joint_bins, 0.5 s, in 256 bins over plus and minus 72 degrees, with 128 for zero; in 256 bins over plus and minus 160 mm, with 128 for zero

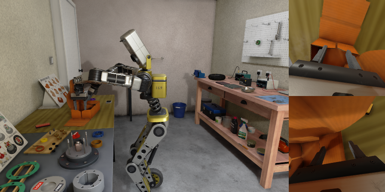R joints 101 35 -109 101 -109 59 -107, 539 -108 85, 48 12 -87, 6 -99 -11, 74. L joints 104 21 -114 76 -72 77 -39, 518 111 81, -1 1 -100, 100 1 -1, 61. Torso joints 384. Base. Camera -22 1437 514, 4 -97 -24, -100 -4 -1

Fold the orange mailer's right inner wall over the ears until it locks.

125 112 120 122 118 145 144 76 128 128 128 128 128 128 128 146 128 128 128 128
